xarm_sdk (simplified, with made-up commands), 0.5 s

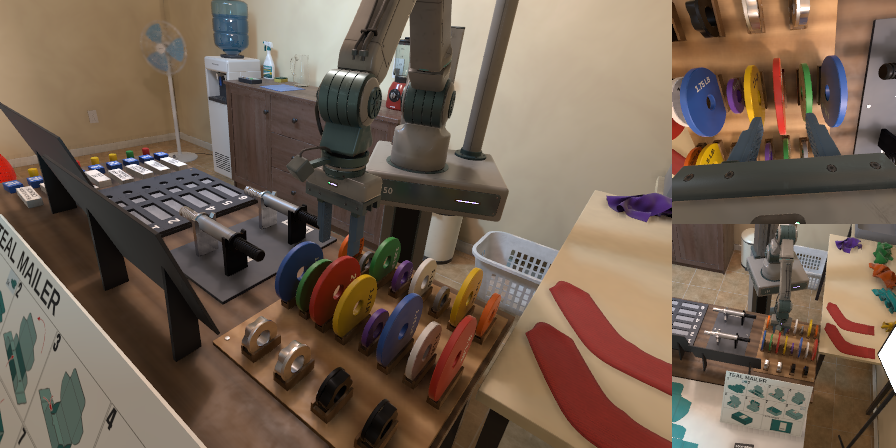R 535 -112 162, -1 0 -100, -45 -89 0, 50. Base. Camera 1057 -20 471, -87 -16 -47, -22 97 7
arm.set_servo_cartesian([534.6, -112.2, 162.2, 179.8, 0.7, -26.8])
arm.set_gripper_position(383)
base.move(0.0, 0.0, 0.0)

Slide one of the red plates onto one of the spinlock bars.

arm.set_servo_cartesian([532.9, -111.2, 119.9, 179.8, 0.8, -26.8])
arm.set_gripper_position(182)
base.move(-0.1, 0.0, 0.0)
